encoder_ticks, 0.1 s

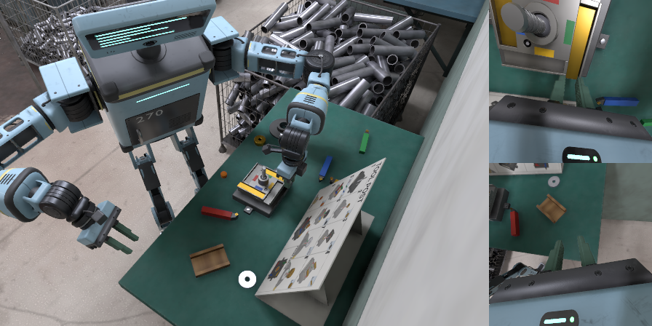R joints 100 73 -73 121 -93 54 2, 503 -259 150, 45 47 -76, 72 -70 0, 28. L joints 113 51 -96 104 -92 86 -100, 488 268 57, -3 3 -100, -44 90 4, 20. Torso joints 426. Base. Camera 1042 -206 1003, -56 31 -76, 49 87 -1
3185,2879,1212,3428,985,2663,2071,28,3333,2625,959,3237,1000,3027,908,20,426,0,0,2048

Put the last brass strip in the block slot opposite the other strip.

3185,2879,1212,3428,985,2663,2070,28,3332,2625,959,3238,1000,3027,910,0,426,0,0,2048
